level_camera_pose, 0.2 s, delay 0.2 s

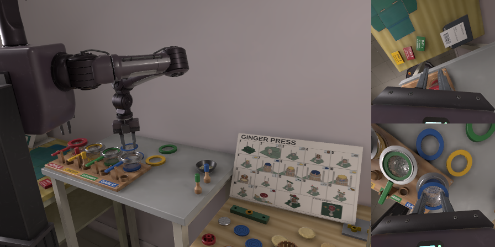R -283 510 1190, 0 100 0, 99 -1 13, 35. L -673 524 1467, 0 100 0, 88 0 47, 24. Base. Camera 636, -2 33 94, 100 7 0
R429628548500600500599499513035 L332631617500600500588500547024 B500500500

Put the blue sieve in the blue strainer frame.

R429630548500600500599499513041
